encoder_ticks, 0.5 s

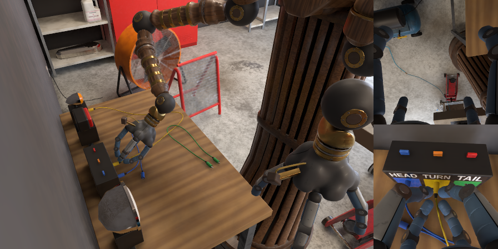R joints 63 79 -132 126 1 -67 -122, 642 -283 70, 74 -6 -67, -52 -67 -53, 22, tips 0 -21 179, 20 0 179, 0 21 178, -20 0 179. L joints 83 97 -82 133 -79 91 -12, 468 385 355, -1 0 -100, 46 -89 0, 195, tips 0 110 179, 110 0 179, 0 -110 179, -110 0 179. Torso joints 407. Camera 890 531 898, -44 -63 -63, -81 58 -1
2763,2948,551,3484,2054,1288,660,22,0,-21,179,20,0,179,0,21,178,-20,0,179,2997,3149,1117,3567,1144,3088,1913,195,0,110,179,110,0,179,0,-110,179,-110,0,179,407

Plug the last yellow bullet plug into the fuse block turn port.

2779,2947,539,3520,2040,1263,658,22,0,-21,179,20,0,179,0,21,179,-21,0,179,2997,3148,1117,3566,1144,3088,1913,195,0,110,179,110,0,179,0,-110,179,-110,0,179,407
